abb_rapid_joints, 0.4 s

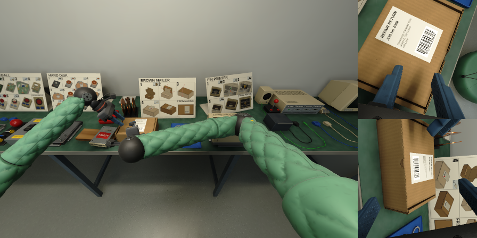R joints 70 11 -91 128 12 -101 -3, 564 214 169, 80 27 -53, 50 17 85, 110. L joints 30 56 -21 116 88 -88 -38, 684 334 151, 11 -52 -85, -98 -22 0, 41. Torso joints 720. Base. Head 0 40. Camera 147 6 627, 76 0 -65, 0 -100 0
T_ROB_R: MoveAbsJ [69.9,10.6,-90.9,128.1,12.1,-101.1,-3.4], vmax, fine, tool0;
T_ROB_R: g_MoveTo 110.0;
T_ROB_L: MoveAbsJ [29.8,56.1,-21.5,115.7,88.0,-87.8,-37.7], vmax, fine, tool0;
T_ROB_L: g_MoveTo 41.2;
Set_torso [720.3];
Set_base [0.0,0.0,0.0];
Set_head [-0.1,40.0];

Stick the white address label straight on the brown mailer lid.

T_ROB_R: MoveAbsJ [69.9,10.7,-90.9,128.1,12.2,-101.0,-3.4], vmax, fine, tool0;
T_ROB_L: MoveAbsJ [29.8,61.9,-17.2,112.0,91.6,-91.2,-41.7], vmax, fine, tool0;
T_ROB_L: g_MoveTo 110.0;
